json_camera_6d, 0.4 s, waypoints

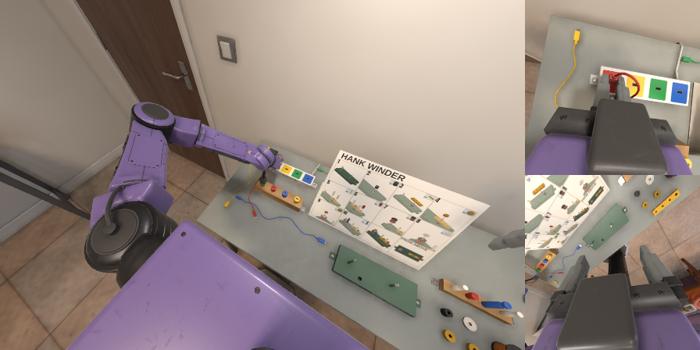R 455 160 289, 0 57 82, 48 72 -50, 94. L 63 -65 824, 32 -2 95, 87 41 -28, 15. Base. Camera 713, 0 -57 -82
{"right": {"position": [0.455, 0.160, 0.289], "rotation": [0.875, -0.398, 0.275, 0.484, 0.720, -0.497], "gripper": 0.094}, "left": {"position": [0.063, -0.065, 0.824], "rotation": [0.379, -0.914, -0.147, 0.869, 0.406, -0.284], "gripper": 0.015}, "base": [0.000, 0.000, 0.000]}

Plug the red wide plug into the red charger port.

{"right": {"position": [0.455, 0.160, 0.289], "rotation": [0.868, -0.408, 0.282, 0.496, 0.714, -0.495], "gripper": 0.094}, "left": {"position": [0.063, -0.057, 0.835], "rotation": [0.390, -0.909, -0.144, 0.865, 0.416, -0.280], "gripper": 0.000}, "base": [0.000, 0.000, -0.001]}
